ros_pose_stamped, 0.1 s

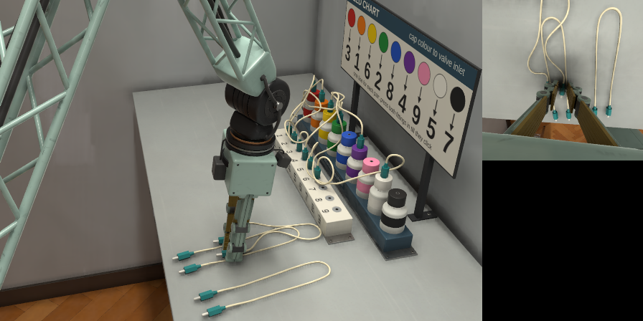R 420 -459 876, 1 14 -99, -100 6 0, 26. Base. Camera -421 -276 1630, 82 -20 -54, -24 -97 -1
pose: {position: {x: 0.4204, y: -0.4593, z: 0.8759}, orientation: {x: -0.685, y: 0.725, z: 0.049, w: 0.051}}
gripper: {position: 0.0257}
base: {forward: 0.0000, left: 0.0000, turn_left: 0.000}

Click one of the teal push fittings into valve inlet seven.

pose: {position: {x: 0.4204, y: -0.4593, z: 0.8749}, orientation: {x: -0.681, y: 0.728, z: 0.049, w: 0.051}}
gripper: {position: 0.0157}
